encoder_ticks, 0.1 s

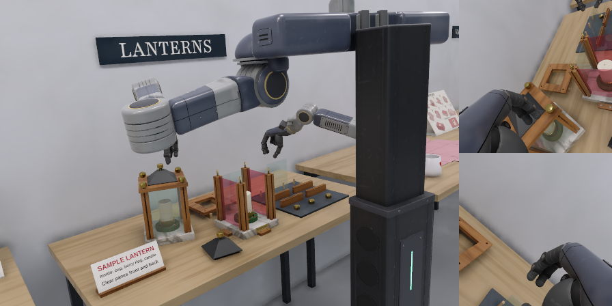R joints 53 34 -76 102 19 -55 18, 556 -133 223, 28 8 -96, 92 26 29, 30, tips 15 24 124, 24 69 126, 6 69 126, -10 40 66, -22 39 60. L joints 94 81 -84 109 96 -63 -19, 411 340 325, 0 -1 -100, -85 52 0, 62, tips 15 -8 125, 24 -85 125, 6 -85 126, -10 -40 66, -21 -39 60. Torso joints 694. Base. Camera -669 716 591, 86 -46 -23, -49 -87 -8
2656,2435,1181,3206,2267,1420,2258,30,15,24,124,24,69,126,6,69,126,-10,40,66,-22,39,60,3122,2972,1092,3291,3137,1329,1828,62,15,-8,125,24,-85,125,6,-85,126,-10,-40,66,-21,-39,60,694,0,0,2048

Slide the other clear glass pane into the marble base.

2707,2445,1171,3179,2306,1454,2221,30,15,25,124,24,70,126,5,69,126,-10,40,66,-21,39,59,3122,2973,1093,3291,3138,1328,1828,62,15,-7,125,24,-85,125,6,-85,126,-10,-40,66,-21,-39,59,693,0,0,2048
